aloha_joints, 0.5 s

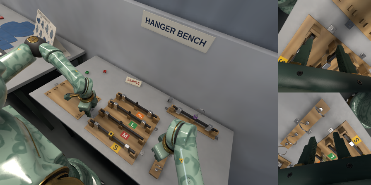R joints 80 85 -52 123 -131 134 109, 376 -399 212, 0 0 -100, -87 50 0, 36. L joints 109 18 -102 116 121 -93 62, 384 24 113, 0 -1 -100, 89 46 0, 50. Torso joints 266. Base. Camera 171 -332 751, 60 26 -76, 54 -83 14
[1.905, 0.307, -1.778, 2.026, 2.108, -1.623, 1.090, 0.46, 1.402, 1.475, -0.912, 2.143, -2.292, 2.337, 1.904, 0.33, 0.266, 0.000, 0.000, 0.000]

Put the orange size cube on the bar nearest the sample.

[1.934, 0.752, -1.867, 2.181, 2.066, -1.620, 1.196, 0.46, 1.404, 1.475, -0.911, 2.144, -2.294, 2.341, 1.903, 0.33, 0.266, 0.000, 0.000, 0.000]
